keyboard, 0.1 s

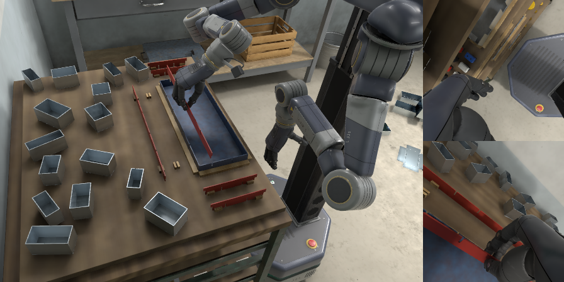R -33 609 768, -12 99 1, -93 -11 -35, 0, tips 15 41 124, 23 53 125, 6 53 125, -10 43 56, -22 41 51. L 298 756 736, 64 76 1, 76 -64 13, 96, tips 15 12 123, 21 -106 124, 4 -106 125, -13 -107 122, -28 -104 102. Base. Camera 1576, 5 70 71, 100 -6 0

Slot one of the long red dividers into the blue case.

R> d1 f5
